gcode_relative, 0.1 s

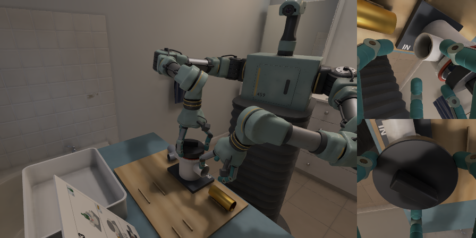R 499 -152 158, 1 0 -100, 56 -83 0, 98, tips 0 -59 146, 49 27 146, -49 28 146. L 507 -46 122, -13 -48 -87, 73 -63 25, 66, tips 0 41 147, 35 -21 147, -35 -20 147. Base. Camera 1000 179 525, -73 -56 -40, -62 78 3

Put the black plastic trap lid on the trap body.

T1 G91 G1 X-0.7 Y0.0 Z0.1 A-0.5 B0.2 C0.5 S83.2
T2 G91 G1 X-0.9 Y-5.2 Z-7.5 A0.0 B0.0 C0.0 S65.9
